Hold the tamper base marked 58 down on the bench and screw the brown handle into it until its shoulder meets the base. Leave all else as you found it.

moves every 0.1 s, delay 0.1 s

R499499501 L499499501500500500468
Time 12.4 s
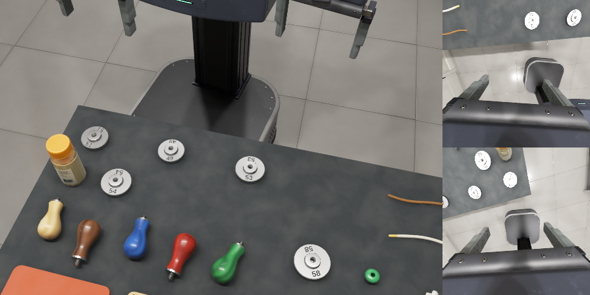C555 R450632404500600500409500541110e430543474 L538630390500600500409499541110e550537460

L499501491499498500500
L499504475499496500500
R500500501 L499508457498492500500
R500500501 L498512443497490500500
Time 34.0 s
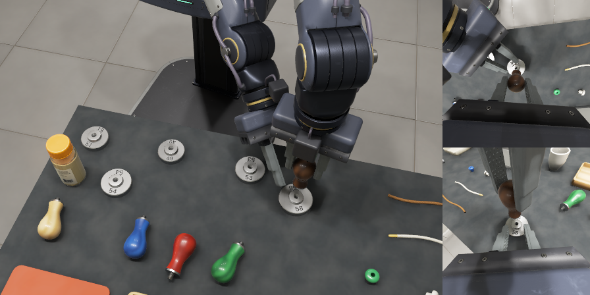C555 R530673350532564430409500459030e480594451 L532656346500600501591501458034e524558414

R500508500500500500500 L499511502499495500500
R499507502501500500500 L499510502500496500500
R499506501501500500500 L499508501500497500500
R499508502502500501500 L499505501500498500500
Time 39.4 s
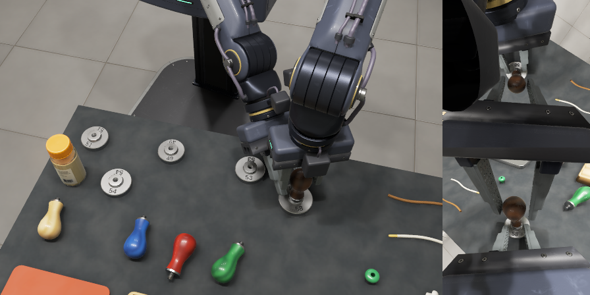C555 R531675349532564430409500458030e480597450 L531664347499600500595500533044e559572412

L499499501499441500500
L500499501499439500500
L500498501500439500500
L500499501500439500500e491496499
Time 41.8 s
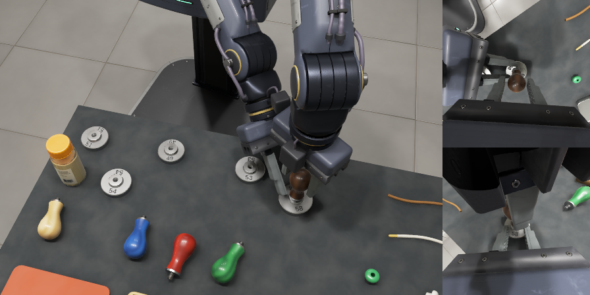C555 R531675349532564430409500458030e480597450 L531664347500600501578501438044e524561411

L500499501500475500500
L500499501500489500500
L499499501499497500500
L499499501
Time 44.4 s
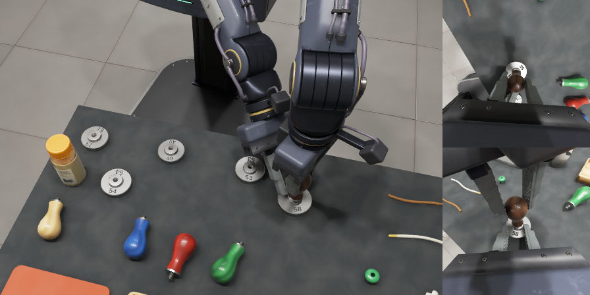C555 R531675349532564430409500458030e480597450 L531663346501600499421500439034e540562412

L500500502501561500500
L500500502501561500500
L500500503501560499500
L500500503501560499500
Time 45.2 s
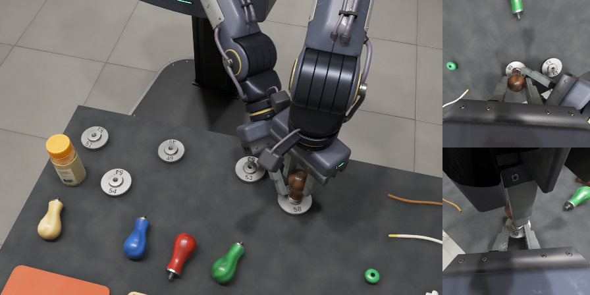C555 R531675349532564430409500458030e480597450 L531664346500600500457500590034e552567412

L500500502500560500500
L500500502500560500500
L500500502500561500500
L500500502500560500500
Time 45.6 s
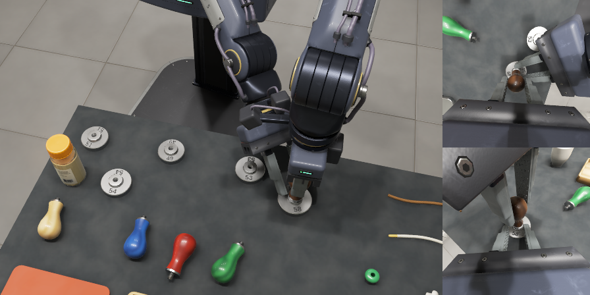C555 R531675349532564430409500458030e480597450 L531664346500600500542500591034e556570412

L500500502500561500500
L500500502500558500500
L500500501500551500500
L500500501500540500510e509510499
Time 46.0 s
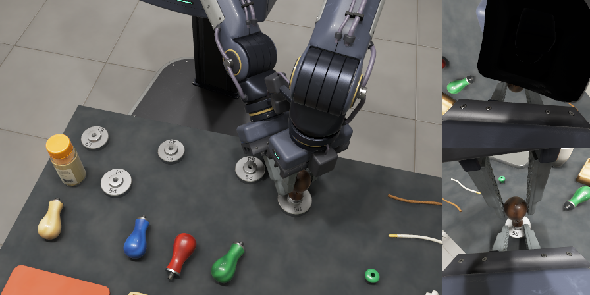C555 R531675349532564430409500458030e480597450 L531664346500600500596500527034e560573412

L500500501500525500500
L500500501500511500500
hold
L499499501
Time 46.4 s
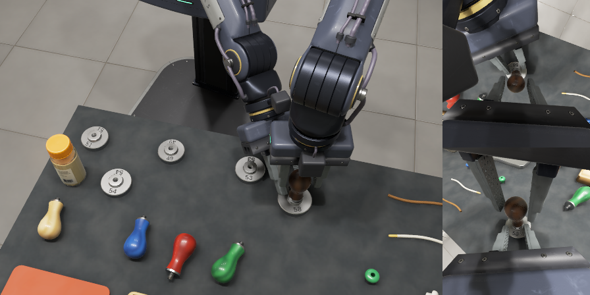C555 R531675349532564430409500458030e480597450 L531664346500600500600500495044e562575412

hold
hold
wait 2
L500499501500481500500
L500499501500460500500
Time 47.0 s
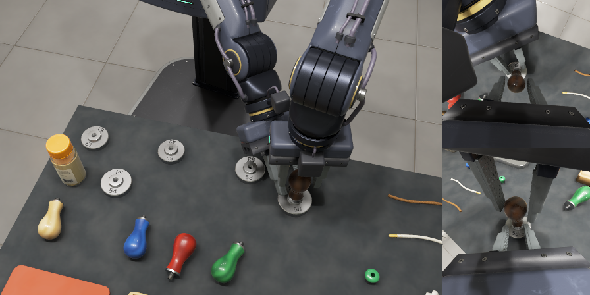C555 R531675349532564430409500458030e480597450 L531664347500600500600500499044e561574412

L499499501499448500500
L499499501499443500500
L500499501500440500500
L500499501500439500500
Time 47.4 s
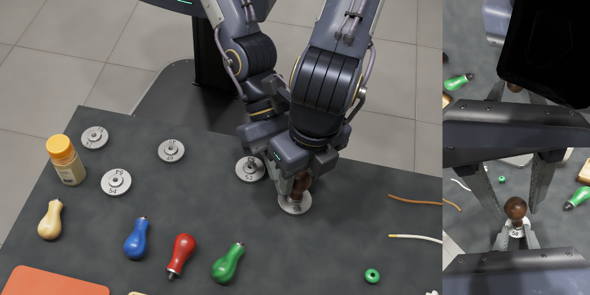C555 R531675349532564430409500458030e480597450 L531664347500600500573500569044e557570412

L499499501500439500500
L499499501500439500500e491495499
L500499501500441500500
L501499501500439500500
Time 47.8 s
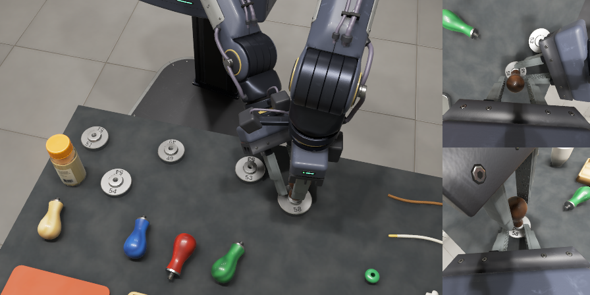C555 R531675349532564430409500458030e480597450 L531664346500600500492500600044e552568412

L499499501499440500500
L499499501499439500500
L500499501500440500500
L500499501500440500500
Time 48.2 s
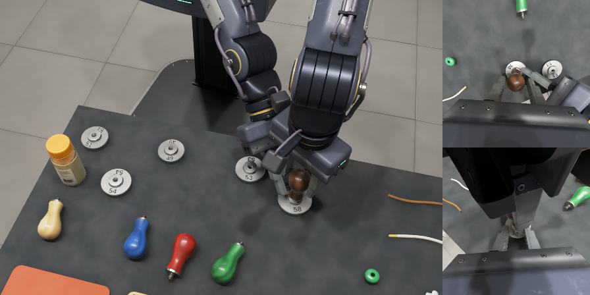C555 R531675349532564430409500458030e480597450 L531664347500600500418500557044e547565412

L500499501500440500500
L499499501500439500500
L500499501499440500500
L500499501499440500500e489498499
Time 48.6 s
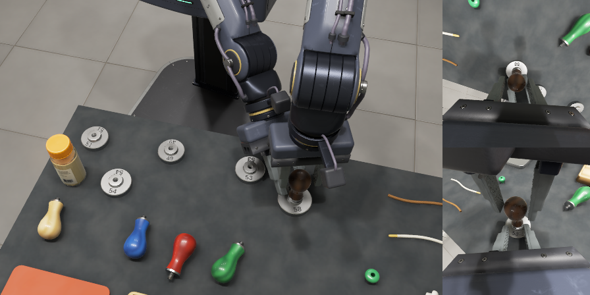C555 R531675349532564430409500458030e480597450 L531664346500600500404500473044e540563412

L500499501500438500500
L499499501500440501500
L499499501499441500500
L500499501499441500500
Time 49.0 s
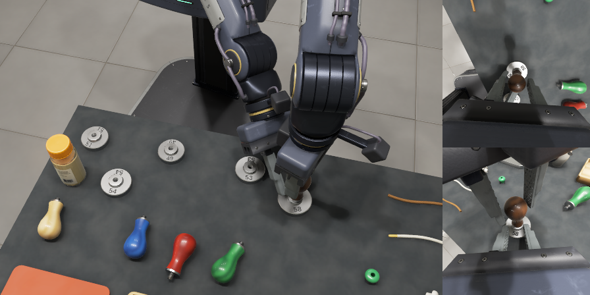C555 R531675349532564430409500458030e480597450 L531664346500600500461500408044e535562412

L499499501500439500500
L500499501500439500500
L500499501500439500500
L500499501499441500500
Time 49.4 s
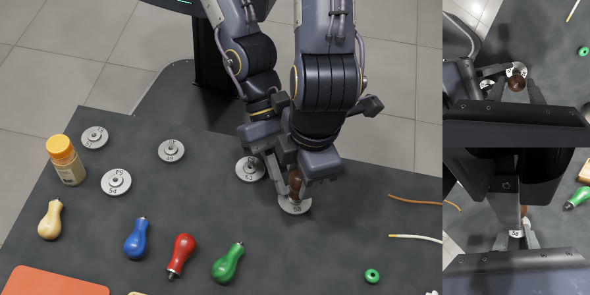C555 R531675349532564430409500458030e480597450 L531664346500600501546500411044e527561411

L499499501499449500500
L499499501500460500477e492501499
L500499501500476500500
L500499501500490500500
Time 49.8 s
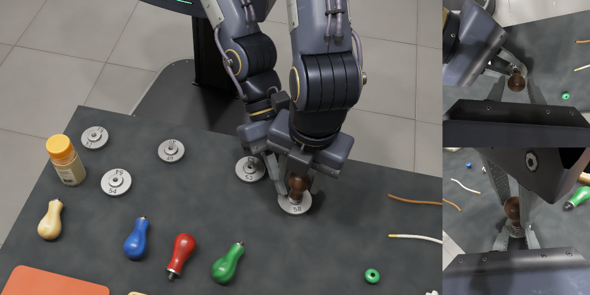C555 R531675349532564430409500458030e480597450 L531664346500600501592500460043e523561411

hold
hold
L500499501500500500500
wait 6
L500500501500519500500
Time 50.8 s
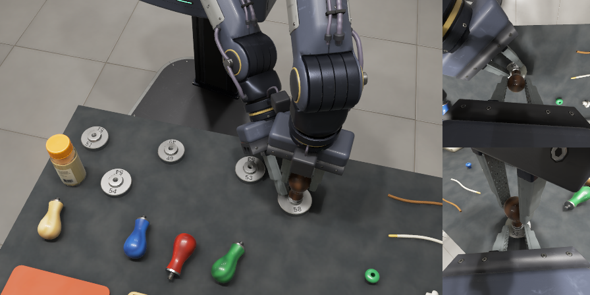C555 R531675349532564430409500458030e480597450 L531664346500600500594500465034e523561411

L500500501500540500500
L500500501500552500500
L500500502500557500500
L500500502500560500500
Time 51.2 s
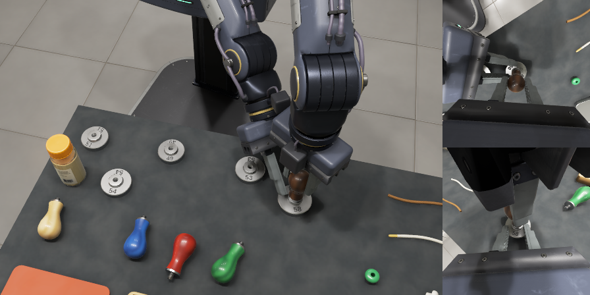C555 R531675349532564430409500458030e480597450 L531664346500600500549500413034e529561412

L500500502500560500500
L500500502501561500500
L500500502501559499500
L500500502500559500500
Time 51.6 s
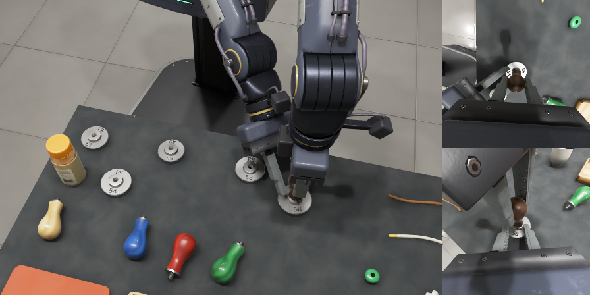C555 R531675349532564430409500458030e480597450 L531664346500600500454500411034e535561412

L500500502501561500500
L500500502501561499500
L500500503501560499500e517506500
L500500503501560499500
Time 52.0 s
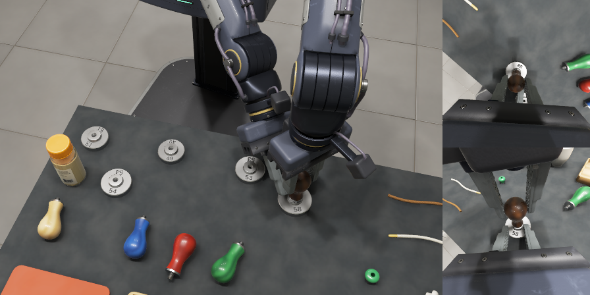C555 R531675349532564430409500458030e480597450 L531664346500600499405500468034e542563412

L501500503501561499500
L501500503501561499500
L500500502501560499500
L500500502501560499500
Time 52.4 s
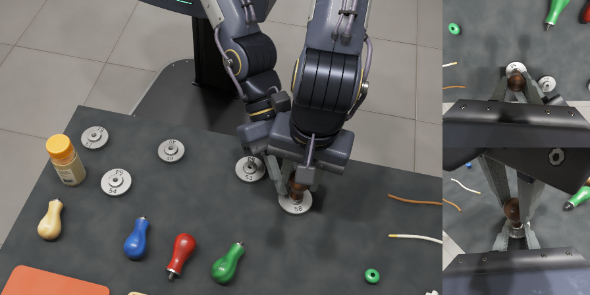C555 R531675349532564430409500458030e480597450 L531664346499600500416500555034e548565412

L500500502500559499500
L500500502500559499500
L500500502500561499500
L501500501500561499500
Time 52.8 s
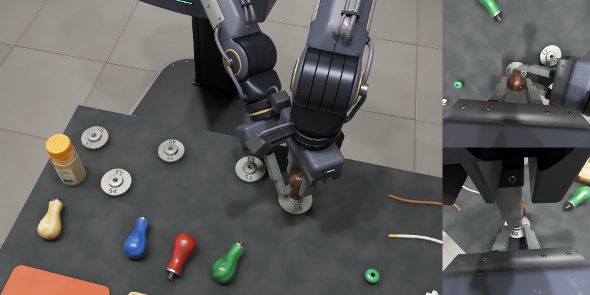C555 R531675349532564430409500458030e480597450 L531664346500600500500500600034e552568412

L500500501500561500500e514510499
L500500501500560500500
L500500501500561500500
L500500501500560500500
